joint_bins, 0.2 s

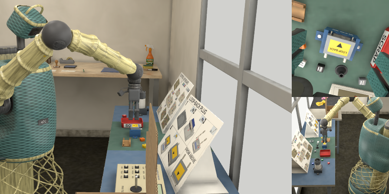R joints 131 -8 68 97 -48 -64 49, 516 321 101, 0 0 -100, -62 79 0, 108. Torso joints 447. Camera 1552 -1025 606, -57 79 -23, 81 59 3

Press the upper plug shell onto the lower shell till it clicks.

135 134 134 134 132 123 130 255 128
